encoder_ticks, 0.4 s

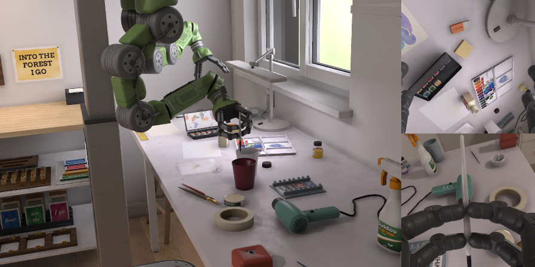R joints -23 -55 52 110 56 146 -52, 282 -343 212, 10 -88 -47, -98 0 -21, 0, tips 17 -9 131, 18 6 131, -18 8 131, -18 -10 130. L joints 55 12 69 29 145 156 -144, 447 512 237, 30 -40 -87, 75 -47 48, 126, tips 18 74 147, 18 -74 147, -18 -74 147, -18 74 147. Torso joints 708. Base. Camera -217 -1787 649, 24 93 -27, 96 -26 -5
1789,1418,2642,3294,2681,3708,1455,0,17,-9,131,18,6,131,-18,8,131,-18,-10,130,2673,2182,2830,2380,3696,3825,410,126,18,74,147,18,-74,147,-18,-74,147,-18,74,147,708,0,0,2048

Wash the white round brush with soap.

1745,1463,2610,3261,2796,3571,1393,0,19,9,116,19,-22,105,-17,-22,104,-17,19,107,2673,2182,2830,2380,3696,3825,410,126,18,74,147,18,-74,147,-18,-74,147,-18,74,147,708,0,0,2048
